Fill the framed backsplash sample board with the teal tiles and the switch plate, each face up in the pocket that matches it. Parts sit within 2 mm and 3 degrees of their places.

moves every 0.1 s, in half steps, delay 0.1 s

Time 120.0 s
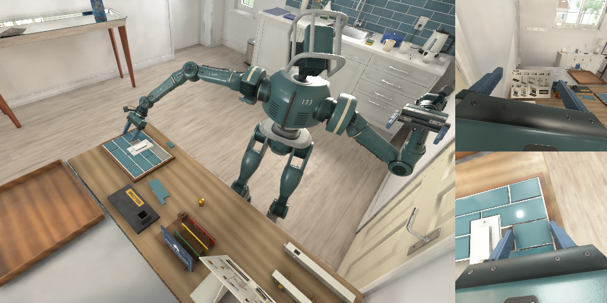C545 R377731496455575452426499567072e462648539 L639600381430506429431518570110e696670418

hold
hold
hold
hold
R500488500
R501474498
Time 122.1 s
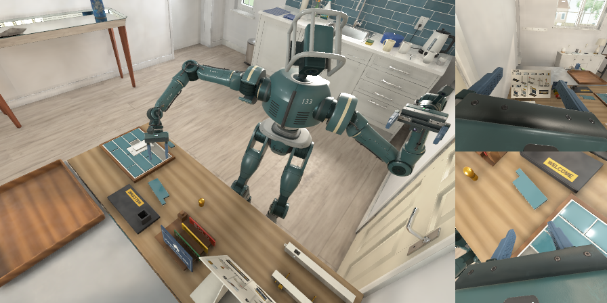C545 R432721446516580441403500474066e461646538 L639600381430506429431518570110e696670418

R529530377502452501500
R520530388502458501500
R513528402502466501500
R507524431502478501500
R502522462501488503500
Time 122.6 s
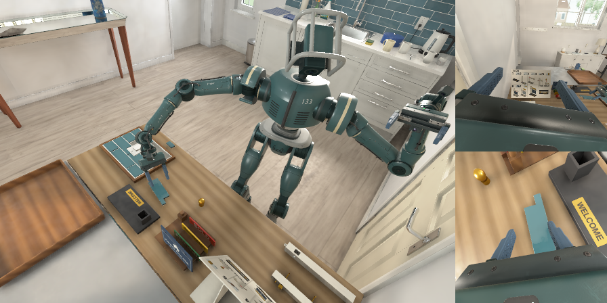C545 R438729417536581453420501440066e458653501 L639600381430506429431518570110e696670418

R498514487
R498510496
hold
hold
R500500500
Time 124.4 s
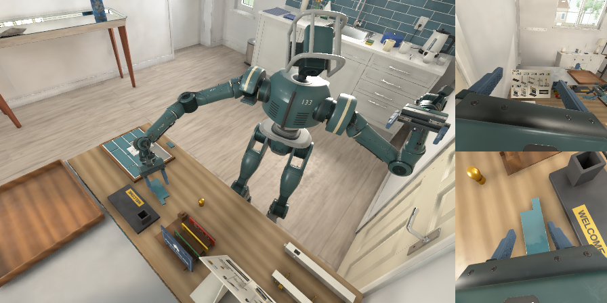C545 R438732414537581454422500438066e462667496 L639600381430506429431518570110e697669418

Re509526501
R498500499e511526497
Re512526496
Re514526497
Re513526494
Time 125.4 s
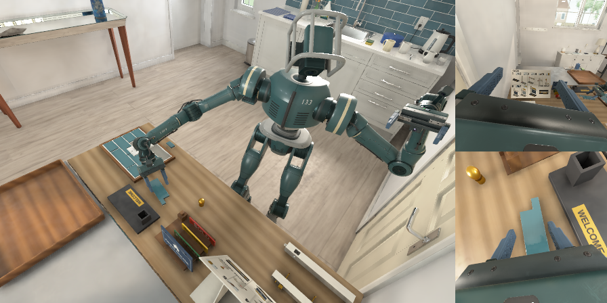C545 R438732414537581454422500437066e467678495 L639600381430506429431518570110e696670418

R499506497
R498514496
R498518496
R498516496
R499512497
R500508500
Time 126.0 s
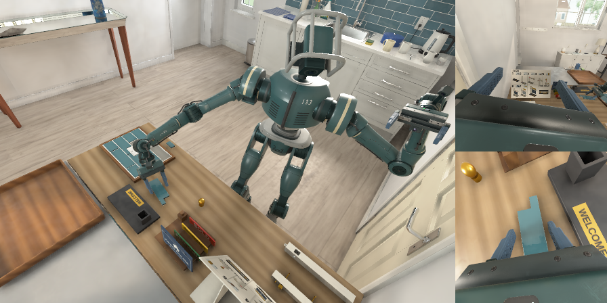C545 R437735413537581454422500437066e468679492 L639600381430506429431518570110e696670418

R499504502499502502500
hold
hold
R501498498498500499474
hold
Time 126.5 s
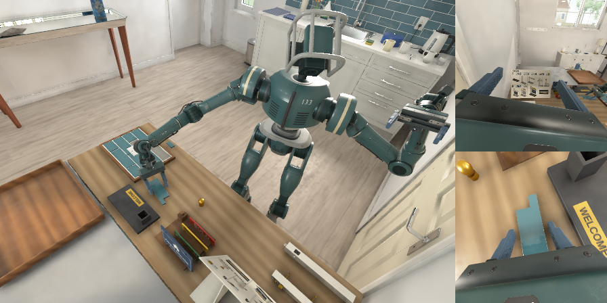C545 R437736413536581454421499438066e468679493 L639600381430506429431518570110e696670418

hold
hold
hold
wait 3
R500484500
R499466502
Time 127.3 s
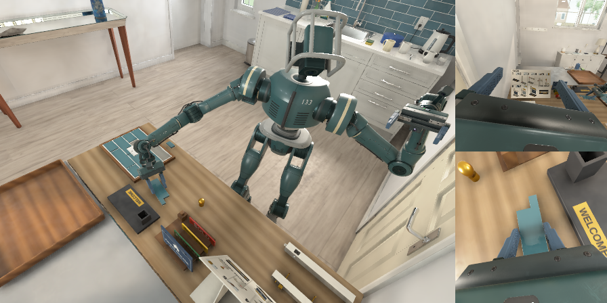C545 R437736413536581453421499438049e468679493 L639600381430506429431518570110e696670418

R495454504500504500500
R489456507500512500500
R476460513500526500500
R462464519500540500500
R454468528501552498500
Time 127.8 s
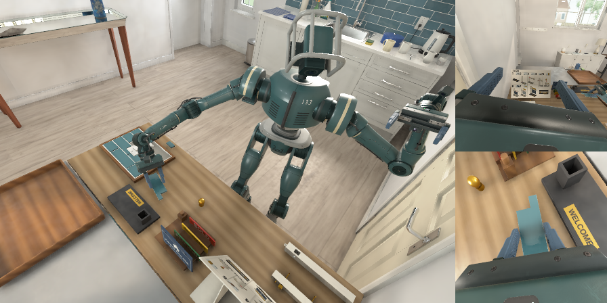C545 R435726414531581450416499446049e465677499 L639600381430506429431518570110e696670418

R450472532498560499500e493496573
R450476535498562499500
R454482537498562499500
R458486538500564500500
R463492541500564500500
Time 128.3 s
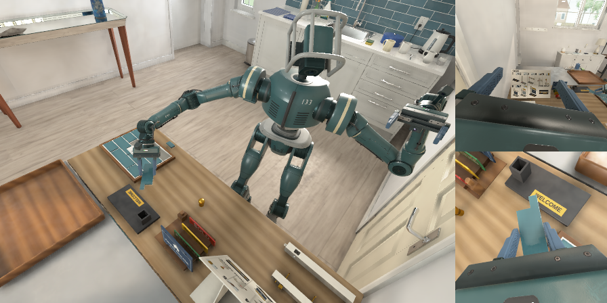C545 R422719423503581441400500495049e463675517 L639600381430506429431518570110e696670418

R468496541498564499500
R469498542499564497500
R474500543499564497500
R480500544500564500500
R483500546500564500500
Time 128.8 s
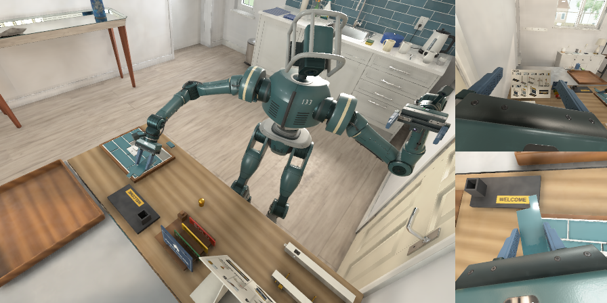C545 R414718434470581449414500550049e462668529 L639600381430506429431518570110e696670418

R487498548500566500500
R488498549498566499500
R496500549498564499500
R500500549501564498500
R504500551501566498500
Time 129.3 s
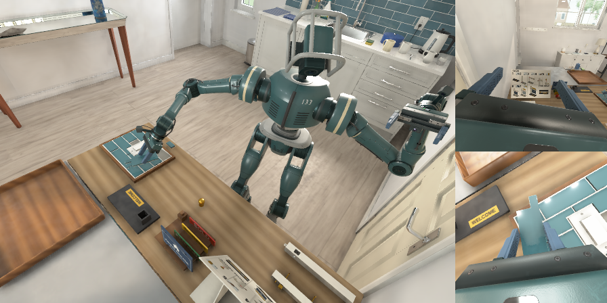C545 R411718446447580473455500589049e463668532 L639600381430506429431518570110e696670418

R508504552500566500500
R514508553500564500500
R519512554500564500500
R523516554499566497500
R529520556499564497500e504518486
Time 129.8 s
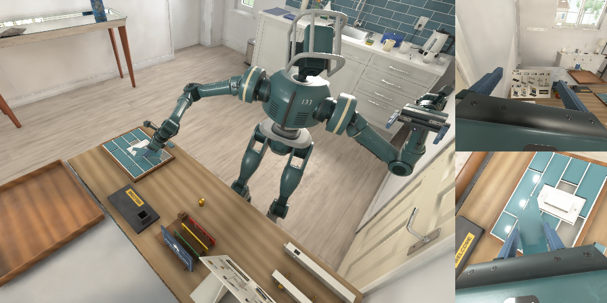C545 R414719460441580507512500599049e464673529 L639600381430506429431518570110e696670418

R532520555501562498500e497500489
R532520550500556500500e494488491
R528518543500548500500e493484493
R521518531501534498500e493486496
R512514519501520498500e496494495
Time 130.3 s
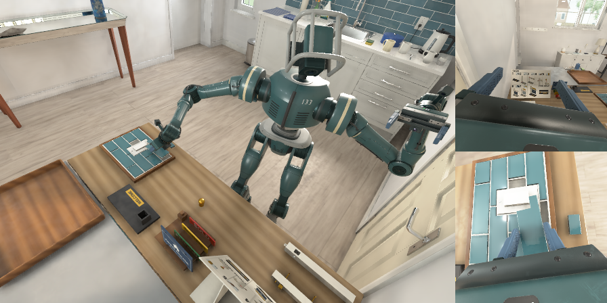C545 R421725473453581536560500580049e464673527 L639600381430506429431518570110e696669418

R506510506500508500500e498496499
R503508502e498496499
Re498496499
R500500500
hold
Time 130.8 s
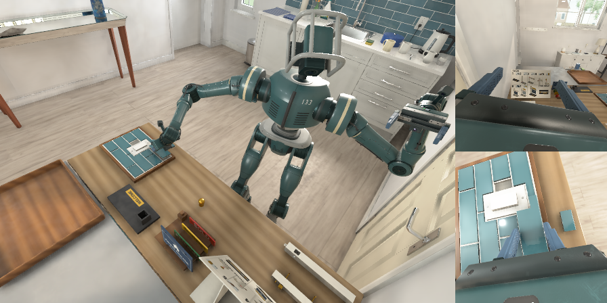C545 R423727476456580540567500574049e463671526 L639600381430506429431518570110e696670418

hold
R499500497501500498500
R500502496
R500504496503500499500
R501506498
R500510500
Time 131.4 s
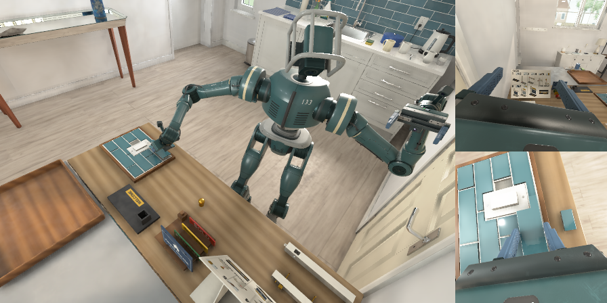C545 R423728475457580541567498574049e463672525 L639600381430506429431518570110e696670418

R500512500
R500510500
R500506500
R502506501
hold
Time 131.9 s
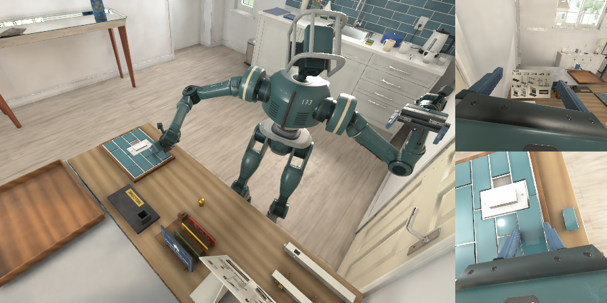C545 R423730475457580541567498574049e463673524 L639600381430506429431518570110e696670418

R500502500
hold
R500500500
hold
R500500500500500500510
R500500500500500500506
hold
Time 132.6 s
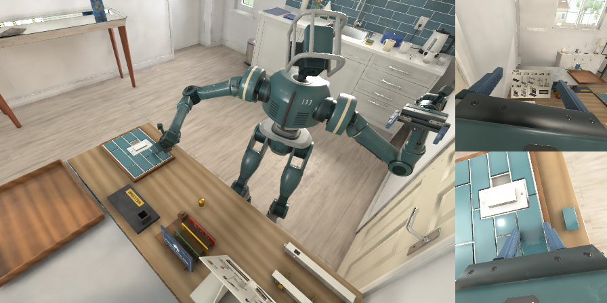C545 R423731475457580541567498574050e463673524 L639600381430506429431518570110e696670418

hold
hold
hold
R500482500500500500487
R502464501
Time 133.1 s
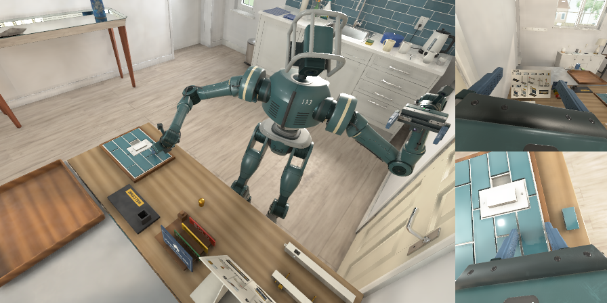C545 R423731475457580541567498574055e463673524 L639600381430506429431518570110e696670418

R505458510
R512466522500502500500
R523480542498502499500
R534494559497502501500
R540510569
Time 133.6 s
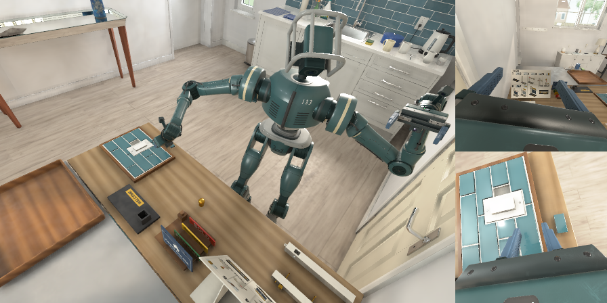C545 R426723480457580541568499574042e462667530 L639600381430506429431518570110e696670418

R541524567498502499500
R530534551
R518536532498502499500
R508532514
R502522504
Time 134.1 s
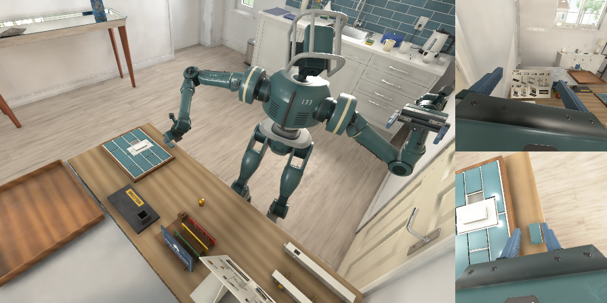C545 R434729494457581540569500573042e463655541 L639600381430506429431518570110e696670418

R500512500
hold
hold
hold
R500508500
R498514499500502500500
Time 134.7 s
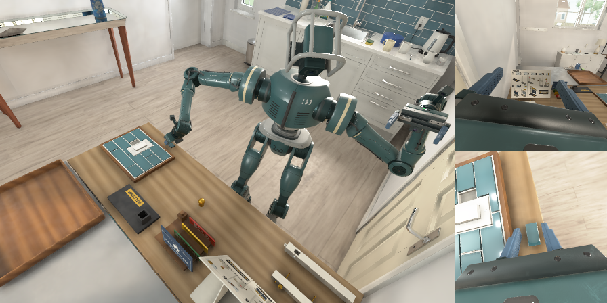C545 R434732495457581540569500573042e463656541 L639600381430506429431518570110e696670418

R498516499
R500514500
R500510500
R500508500
hold
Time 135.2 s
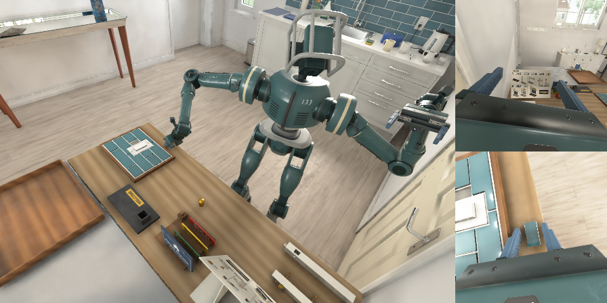C545 R434735495458581541570500572042e463659540 L639600381430506429431518570110e696670418

hold
R500500500500500500474
hold
hold
hold
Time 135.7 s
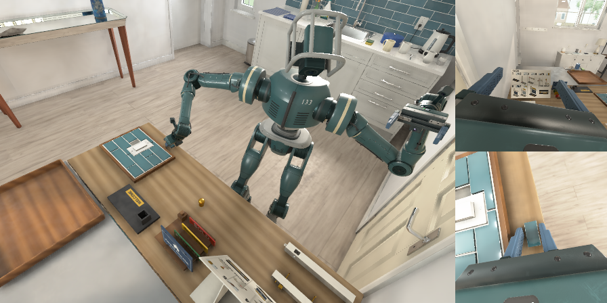C545 R434736494458581541569500572028e463659540 L639600381430506429431518570110e696670418

hold
hold
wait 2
R500482500
R500464500
R495454492500494500500
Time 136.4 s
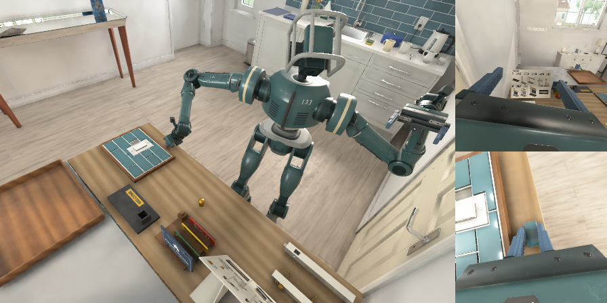C545 R434733494458581541569500572025e463658540 L639600381430506429431518570110e696670418

R488458481502488501500
R475462461502474501500
R462464444500460500500
R451468435500448500500
R444474435500440500500
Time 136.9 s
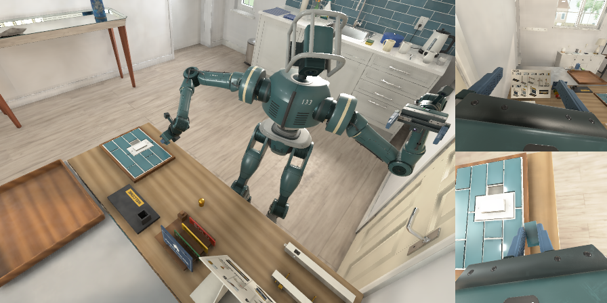C545 R428723485450581530552500586025e463655540 L639600381430506429431518570110e696670418

R439480443499436502500
R436482456499434502500
R435490472499436502500
R434498485500434500500
R433506501500434500500
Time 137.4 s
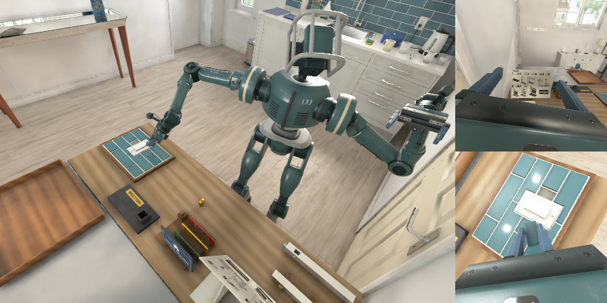C545 R411719474441581499497500600025e463649542 L639600381430506429431518570110e696670418

R435510514498436499500
R443514524498444499500
R453514527500454500500
R455514531500460500500
R460514531500464500500
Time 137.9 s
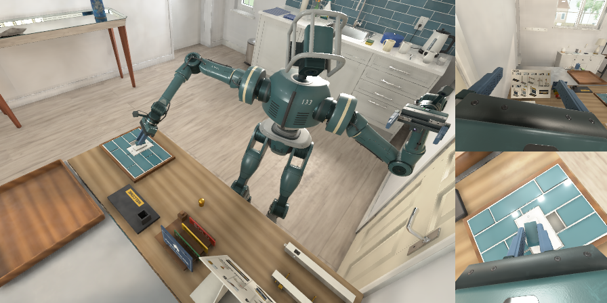C545 R397722478450581470449500586025e464639545 L639600381430506429431518570110e696670418

R463516534500468500500
R467516531502470501500
R472514527501474503500
R480518521499480502500
R489516514499488502500
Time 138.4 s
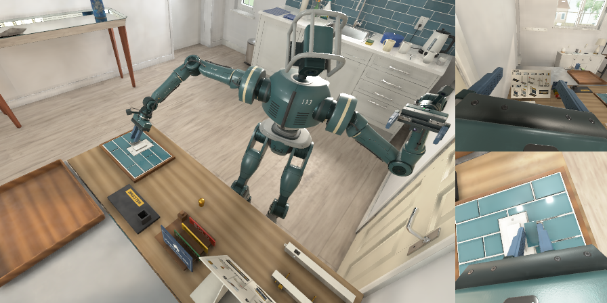C545 R388726486459581458429500570025e464642545 L639600381430506429431518570110e696670418

R496512507
R499506502
hold
hold
hold
R500506500501500498500
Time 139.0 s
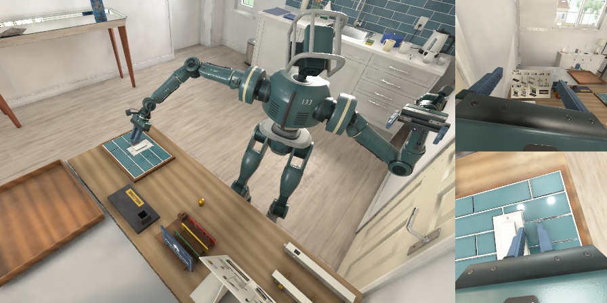C545 R387728487460581457426500568025e464644544 L639600381430506429431518570110e696670418

R498512499
R499512497
R498508499
R500506500
hold
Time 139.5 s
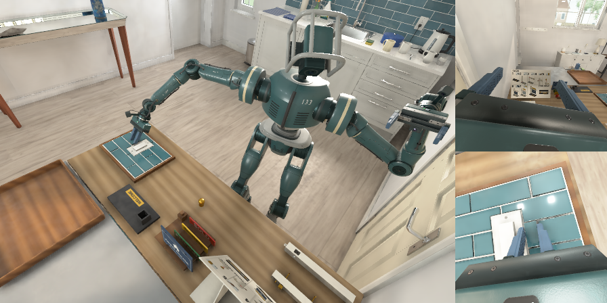C545 R387730487461581457426500568025e463646544 L639600381430506429431518570110e696670418

hold
hold
R500500500500498500510
R500500500500498500507
R500500500500500500500
hold
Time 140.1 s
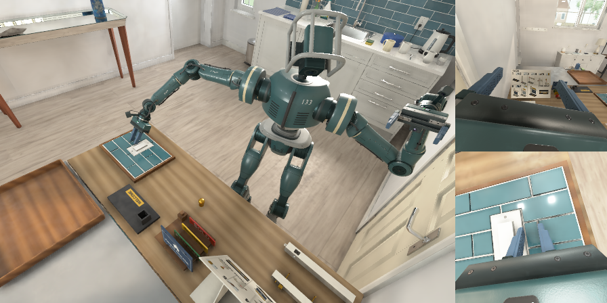C545 R387731487461581457426500567028e463647543 L639600381430506429431518570110e696670418

hold
hold
R500472500
R502444501
R513428501
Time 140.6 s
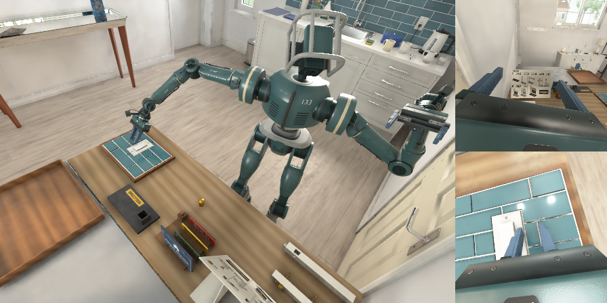C545 R387727487461581457426500567032e463646544 L638600381430506429431518570110e696670418

R527432505
R553440509
R576446514e533406523
R585456515
R574464513
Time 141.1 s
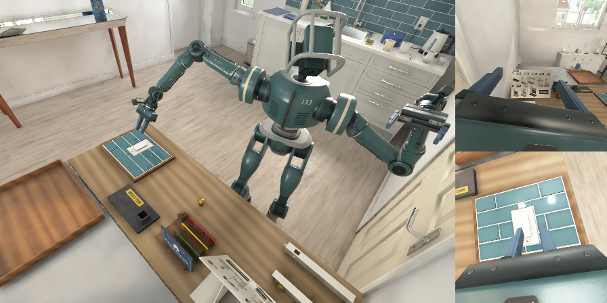C545 R399711489460581457426500567032e469624548 L639600381430506429431518570110e696670418

R551478508
R528488503
R512494500
hold
R500500500
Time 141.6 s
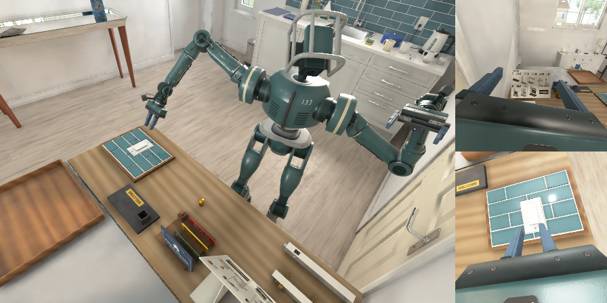C545 R409706491461581457426500567032e475612550 L639600381430506429431518570110e697669418

hold
hold
hold
hold
hold
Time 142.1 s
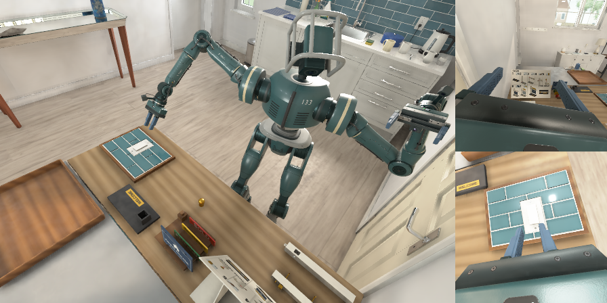C545 R409706491461581457426500567032e475612550 L639600381430506429431518570110e696669418

hold
hold
hold
hold
hold
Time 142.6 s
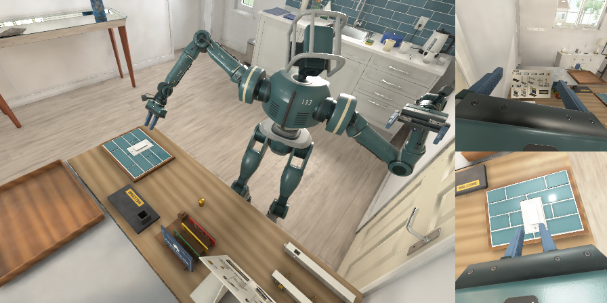C545 R409706491461581457426500567032e475613550 L639600381430506429431518570110e696670418

done
